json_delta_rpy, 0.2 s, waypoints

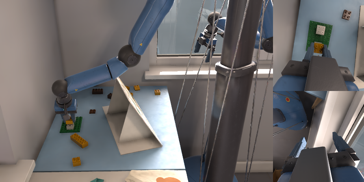R 261 -173 964, 24 6 -97, 97 -7 23, 94. L 290 630 799, 33 -18 -93, -47 -88 0, 31. Base. Camera -887 974 1570, 75 -46 -47, -53 -85 -1

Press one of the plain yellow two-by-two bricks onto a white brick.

{"right": {"position": {"x": 0.1, "y": -0.1, "z": 0.0}}, "left": {"position": {"x": 0.1, "y": 0.5, "z": -5.6}, "grip": 0.00}, "base": {"forward": -0.1, "left": 0.0, "turn_left": 0.0}}
